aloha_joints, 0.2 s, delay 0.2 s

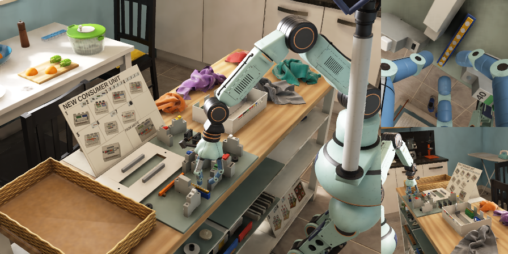R joints -52 37 96 8 32 135, 318 485 81, 0 25 -97, 0 -97 -25, 32, tips 0 -24 147, 21 12 146, -21 12 147. Torso joints 301. Base. Camera -359 1491 1074, 50 -68 -54, -81 -59 0
[-0.908, 0.642, 1.674, 0.145, 0.566, 2.349, 0.23, 0.000, -0.024, 0.147, 0.021, 0.012, 0.146, -0.021, 0.012, 0.147, 0.301, 0.000, 0.000, 0.000]

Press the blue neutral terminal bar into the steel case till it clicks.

[-0.906, 0.654, 1.678, 0.157, 0.548, 2.336, 0.23, 0.000, -0.025, 0.147, 0.021, 0.012, 0.146, -0.022, 0.013, 0.147, 0.301, 0.000, 0.000, 0.000]
